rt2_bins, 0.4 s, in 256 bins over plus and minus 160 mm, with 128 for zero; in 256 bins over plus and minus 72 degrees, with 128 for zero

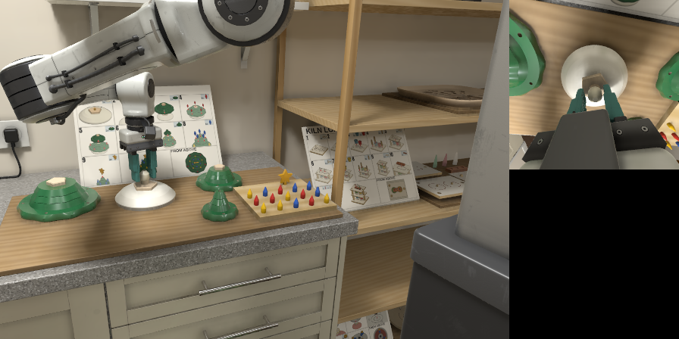R 822 15 82, 0 0 -100, 15 -99 0, 35. Base. Camera -157 291 450, 80 -50 -34, -52 -85 2

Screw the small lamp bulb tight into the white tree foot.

0 128 128 128 128 128 185 169 128 128 128
